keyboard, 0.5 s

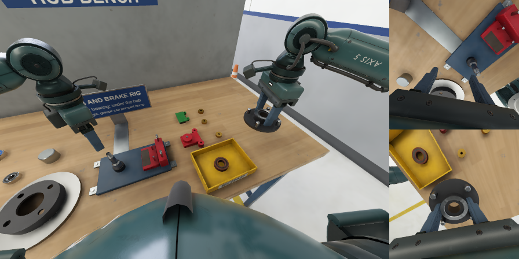R 217 263 316, 0 100 1, -10 -1 100, 54. L -296 290 241, -5 100 -7, 77 -1 -64, 71. Base. Head -5 46. Camera 410, 0 72 69, 100 0 0

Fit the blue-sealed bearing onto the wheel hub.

R> x10 L> a117 f10 w5 k1 e2 j1
